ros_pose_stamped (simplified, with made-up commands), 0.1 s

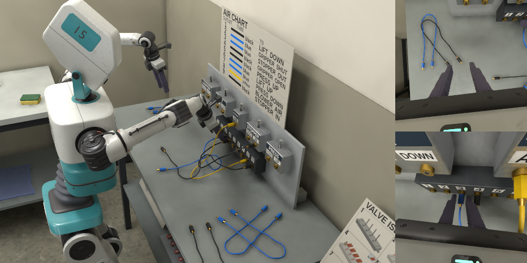R 655 81 926, 52 16 -84, -1 -98 -19, 25. L 479 351 1079, 27 4 -96, 14 -99 0, 45. Base. Camera -124 -1472 2010, 34 78 -52, 92 -39 1
right_pose: {position: {x: 0.6549, y: 0.0811, z: 0.9258}, orientation: {x: -0.958, y: 0.030, z: -0.270, w: 0.092}}
right_gripper: {position: 0.0254}
left_pose: {position: {x: 0.4794, y: 0.3508, z: 1.0789}, orientation: {x: -0.988, y: -0.068, z: -0.139, w: 0.010}}
left_gripper: {position: 0.0455}
base: {forward: 0.0000, left: 0.0000, turn_left: 0.000}

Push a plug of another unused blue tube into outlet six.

right_pose: {position: {x: 0.6501, y: 0.0799, z: 0.9318}, orientation: {x: -0.958, y: 0.031, z: -0.270, w: 0.092}}
left_pose: {position: {x: 0.4793, y: 0.3510, z: 1.0791}, orientation: {x: -0.988, y: -0.068, z: -0.139, w: 0.010}}
